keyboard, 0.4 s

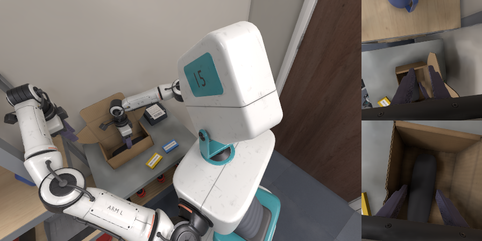R -381 725 520, -14 98 -10, -59 0 81, 70. L -519 497 432, -16 96 23, -55 -28 79, 34. Base. Camera 762, -9 73 68, 99 12 0

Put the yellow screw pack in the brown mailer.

R> d10 r74 s4 z3
